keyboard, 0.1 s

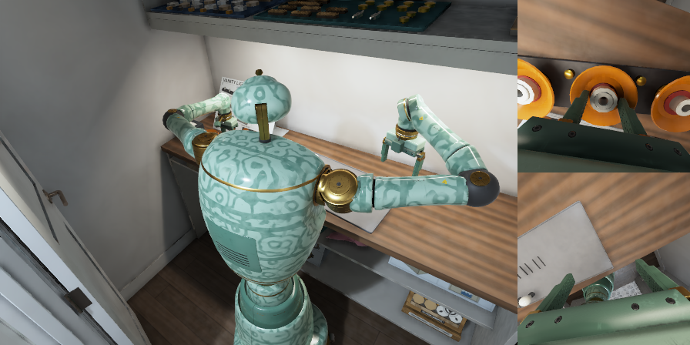R 404 685 824, -1 100 -2, 56 -1 -83, 110. L -243 860 1368, 1 100 -1, -82 1 57, 53. Base. Camera 1772, -7 63 78, 99 10 0

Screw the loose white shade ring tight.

L> d1 f1 w1 q12
